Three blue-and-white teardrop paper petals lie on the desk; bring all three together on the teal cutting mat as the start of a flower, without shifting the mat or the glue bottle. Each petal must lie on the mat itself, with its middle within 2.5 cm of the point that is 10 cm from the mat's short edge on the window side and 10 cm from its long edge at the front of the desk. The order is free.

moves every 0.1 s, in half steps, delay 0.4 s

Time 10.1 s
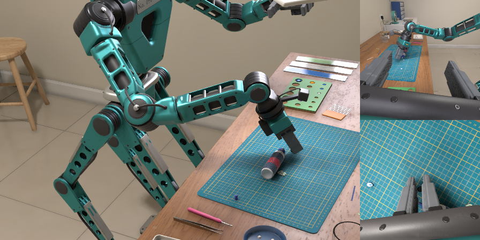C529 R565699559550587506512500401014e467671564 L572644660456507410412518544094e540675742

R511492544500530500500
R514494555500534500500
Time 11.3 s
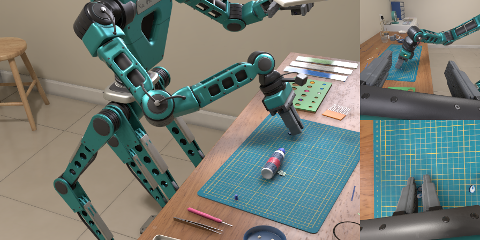C529 R570701581545586478456500410014e477673573 L572644660456507410412518544094e540675742

hold
hold
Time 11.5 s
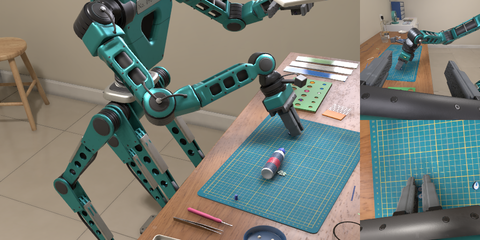C529 R570702581544587477455500411023e477672573 L572644660456507410412518544094e540675742

hold
hold
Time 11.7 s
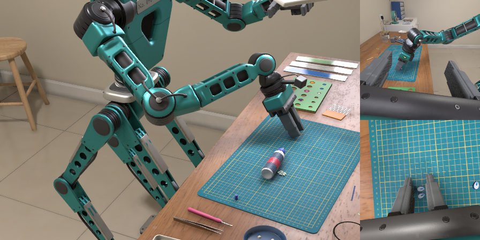C529 R570702581545587478455500411024e477672573 L572644660456507410412518544094e540675742

hold
hold
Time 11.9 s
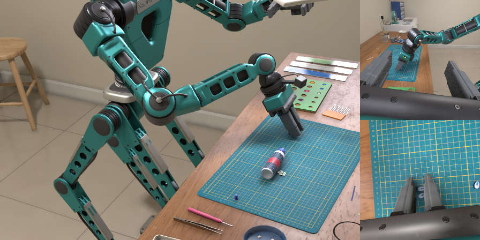C529 R570702581545587477454500411019e477672573 L572644660456507410412518544094e540675742

R501494498
R499486497e503486490
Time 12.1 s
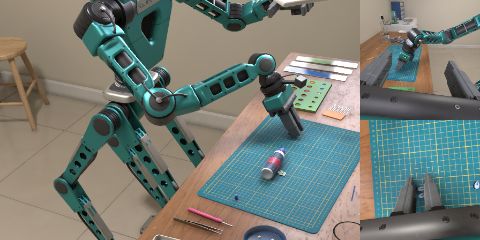C529 R570702581545587477455500411019e477672573 L572644660456507410412518544094e540675742

R498478496506506506500e512478491
R492478490511512513500
R483478481515516518500
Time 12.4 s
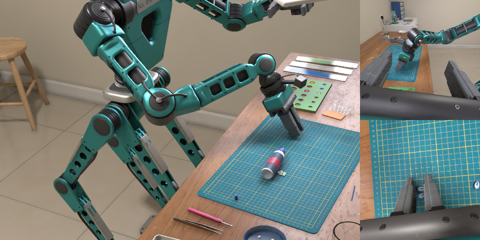C529 R570702581544587477454500411019e477672573 L572644660456507410412518544094e540675742

R472480472517518519500e510472487
R465488468516518521500e503468479
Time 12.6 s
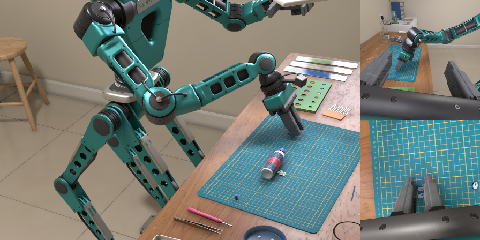C529 R570700581544587478454500411019e478669571 L572644660456507410412518544094e540675742

R465494465516520521500
R465498465516520521500
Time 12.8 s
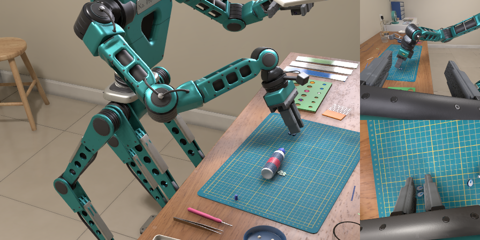C529 R568698579537591480449502414019e480667571 L572644660456507410412518544094e540675742

R464502467516518521500
R467506469515516518500
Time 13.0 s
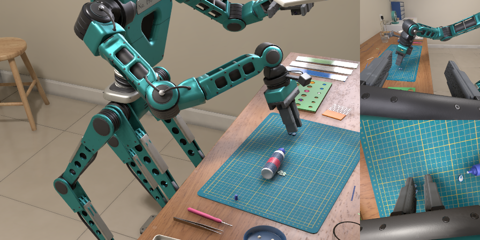C529 R565696576529594483443503418019e480663569 L572644660456507410412518544094e540675742

R473508475513516517500
R481508482511514516500
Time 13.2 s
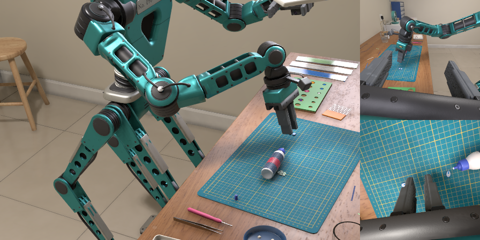C529 R561696572520597487436503423019e480662568 L572644660456507410412518544094e540675742

R488508488509512512500
R492504493506506506500
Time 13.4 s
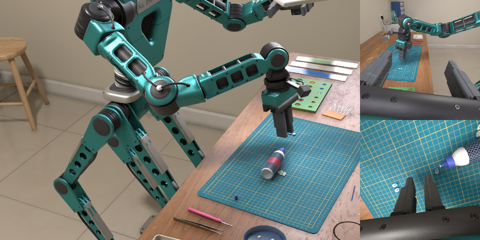C529 R557696568511599492431502427019e480661567 L572644660456507410412518544094e540675742

R498500499502502501500
hold
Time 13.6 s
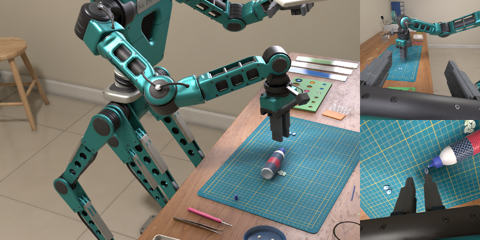C529 R554697566505600497427501432019e481660567 L572644660456507410412518544094e540675742

hold
R501514498500500500497
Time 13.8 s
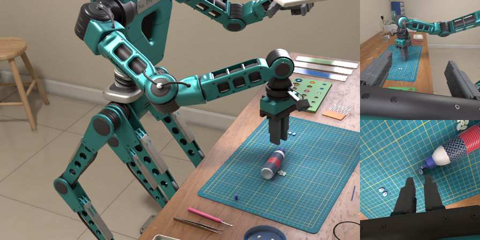C529 R553698565501600500424500435019e481659567 L572644660456507410412518544094e540675742

R500526500500500500496
R500528500
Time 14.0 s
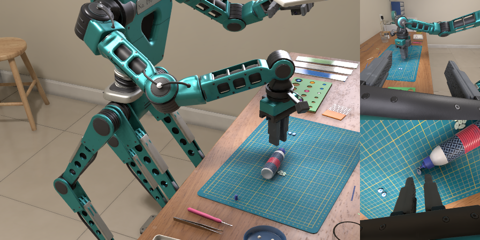C529 R553698565501600500424500435019e481659567 L572644660456507410412518544094e540675742

R500524500
R500516500
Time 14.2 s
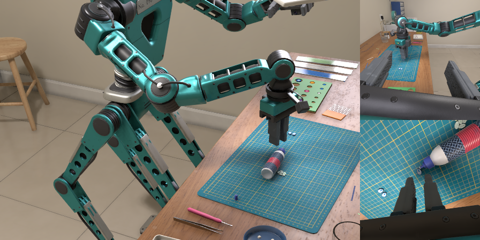C529 R553698565501600500424500435019e481660567 L572644660456507410412518544094e540675742

R500510500
hold
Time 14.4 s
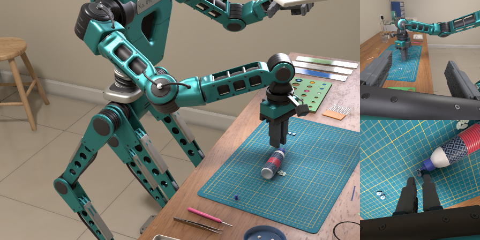C529 R553701565500600500424500435015e481661568 L572644660456507410412518544094e540675742

hold
R499502502500500500497
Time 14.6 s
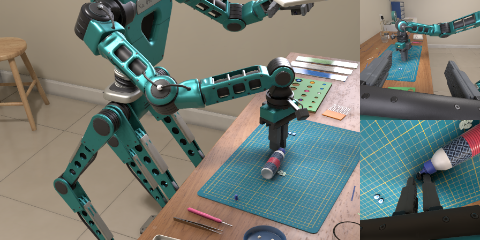C529 R553704565500600500424500435015e480661568 L572644660456507410412518544094e540675742

R499502502500500500496
hold
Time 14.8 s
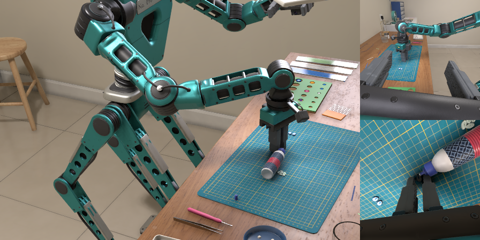C529 R553704565501600500424500435015e480661568 L572644660456507410412518544094e540675742

R500502500500500500497
hold
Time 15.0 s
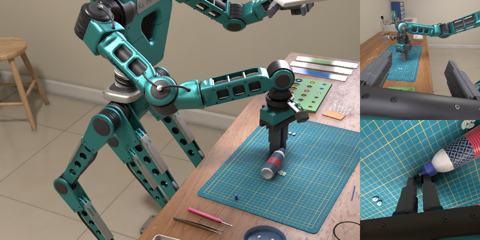C529 R553704565500600500424500435015e480661568 L572644660456507410412518544094e540675742

hold
hold
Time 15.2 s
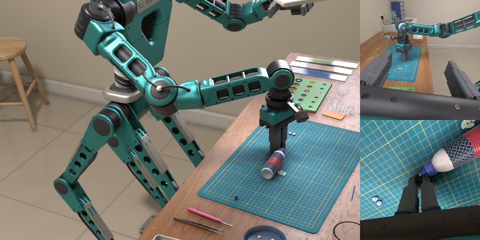C529 R553704565501600500424500435011e480662568 L572644660456507410412518544094e540675742

R500496500
R500490500500500500496
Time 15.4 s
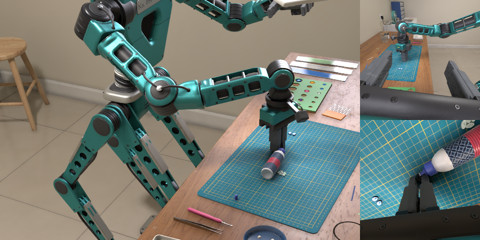C529 R553704565501600500424500435009e480662568 L572644660456507410412518544094e540675742

R500484500
R500484500
R500490500500500500509
hold
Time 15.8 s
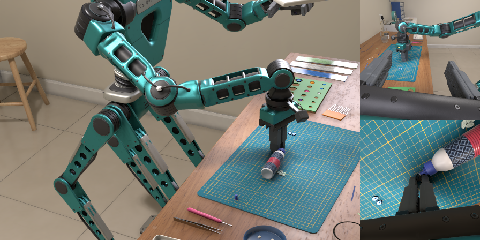C529 R553703565500600500424500435008e480661568 L572644660456507410412518544094e540675742

hold
hold
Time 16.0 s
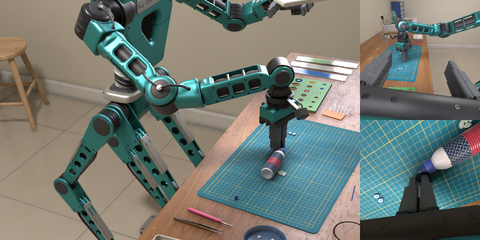C529 R553701565501600500424500435008e481661567 L572644660456507410412518544094e540675742

R501500498500500500509
hold
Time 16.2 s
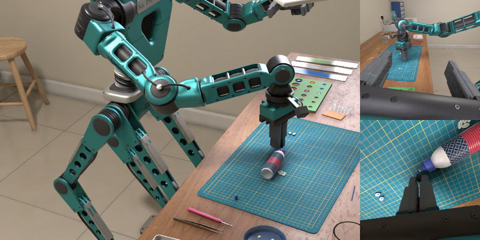C529 R553701565501600500424500435008e481660567 L572644660456507410412518544094e540675742

hold
hold
R507494527500488500509
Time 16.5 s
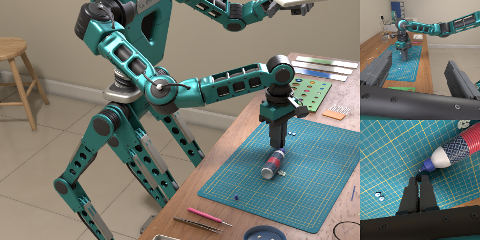C529 R553701565501600500424500435009e481660567 L572644660456507410412518544094e540675742

R518488557500478500500
R524494579499474502500
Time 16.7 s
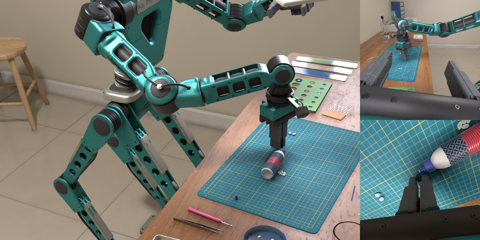C529 R553701565501600500424500435009e481660567 L572644660456507410412518544094e540675742

R525504584502470501500
R520516565500472500500
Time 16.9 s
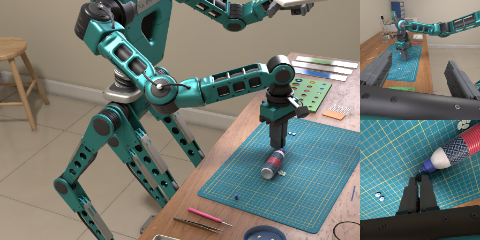C529 R554700567501600500426501432009e481660568 L572644660456507410412518544094e540675742

R513524538500480500500
R504522516500488500500
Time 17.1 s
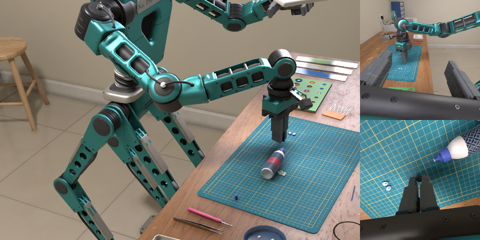C529 R556700575500600500434500425009e484660571 L572644660456507410412518544094e540675742

R501512505501496498510
R500504500501500498506
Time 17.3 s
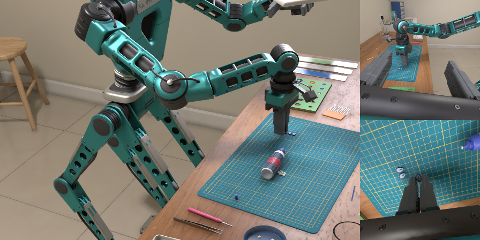C529 R558700582500600500441500420009e486660573 L572644660456507410412518544094e540675742

hold
hold
